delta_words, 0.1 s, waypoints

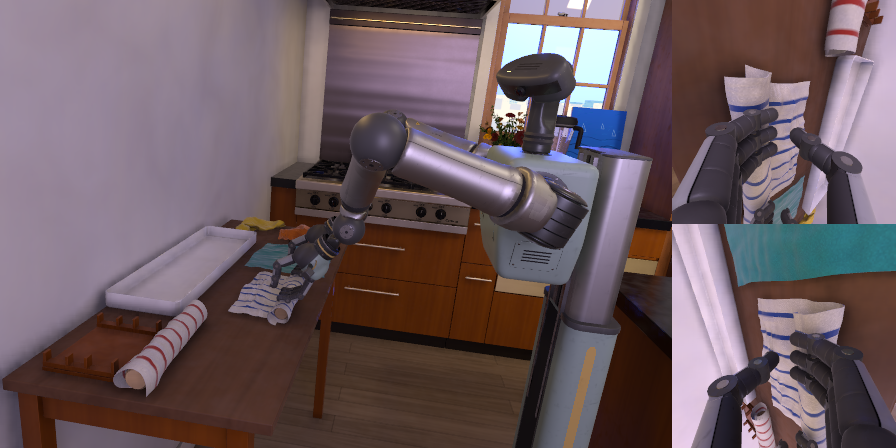R -77 480 1281, -65 75 10, 74 66 -10, 11, tips 0 -15 144, 23 16 146, 0 14 146, -23 13 146. L -98 479 1106, -66 74 11, -74 -67 11, 13, tips 0 16 144, 23 -16 146, 0 -15 146, -23 -14 146. Base. Camera 545, 2 27 96, 100 -8 0

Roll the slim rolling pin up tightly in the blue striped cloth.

R left 5 down 8 tipaway 0 open 2t500498500i500499500m500500500r500502501 L left 5 down 8 away 1 tipaway 0 close 5t500496499i500503499m500503499r500502500 B500500500
